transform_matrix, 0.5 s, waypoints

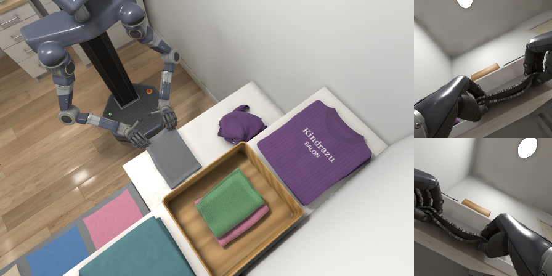R 551 -69 10, 96 26 -9, 9 1 100, 1, tips 15 36 126, 20 53 126, 2 51 127, -13 47 121, -28 49 109. L 549 71 9, 96 -26 -9, -9 1 -100, 2, tips 16 -39 123, 21 -55 125, 5 -57 125, -12 -51 122, -28 -53 109. Base. Camera 1130 -85 1286, -30 21 -93, 58 81 0
right matrix: -0.261 0.086 0.962 0.551 0.965 0.007 0.261 -0.069 0.016 0.996 -0.085 0.010; gripper: 0.001; thumb: 0.015 0.036 0.126; index: 0.020 0.053 0.126; middle: 0.002 0.051 0.127; ring: -0.013 0.047 0.121; little: -0.028 0.049 0.109
left matrix: -0.256 -0.088 0.963 0.549 -0.966 0.009 -0.257 0.071 0.014 -0.996 -0.087 0.009; gripper: 0.002; thumb: 0.016 -0.039 0.123; index: 0.021 -0.055 0.125; middle: 0.005 -0.057 0.125; ring: -0.012 -0.051 0.122; little: -0.028 -0.053 0.109
base: 0.000 0.000 0.000

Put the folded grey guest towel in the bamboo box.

right matrix: -0.253 0.261 0.932 0.555 0.965 0.008 0.260 -0.069 0.060 0.965 -0.254 0.048; gripper: 0.000; thumb: 0.017 0.063 0.115; index: 0.019 0.039 0.120; middle: 0.004 0.042 0.122; ring: -0.012 0.048 0.121
left matrix: -0.240 -0.264 0.934 0.554 -0.969 0.012 -0.246 0.072 0.054 -0.964 -0.259 0.047; gripper: 0.000; thumb: 0.018 -0.057 0.116; index: 0.020 -0.044 0.121; middle: 0.004 -0.052 0.123; little: -0.028 -0.052 0.109
